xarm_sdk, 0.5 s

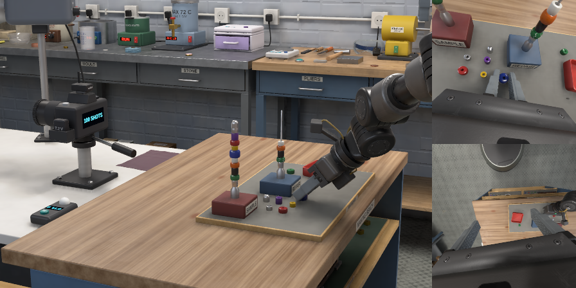R 450 -82 386, 0 0 -100, 0 100 0, 110. L 676 173 32, 67 -23 -71, -32 -95 0, 20. Camera 486 1609 517, 25 -94 -25, -97 -25 -1
right.set_servo_cartesian([450.2, -81.7, 386.2, -180.0, 0.0, -180.0])
right.set_gripper_position(850)
left.set_servo_cartesian([676.4, 172.6, 32.3, -179.8, -44.9, -19.1])
left.set_gripper_position(157)

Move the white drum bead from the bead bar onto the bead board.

right.set_servo_cartesian([449.6, -81.8, 386.4, -180.0, 0.0, -180.0])
left.set_servo_cartesian([676.3, 173.1, 30.6, -179.8, -44.9, -19.0])
left.set_gripper_position(265)
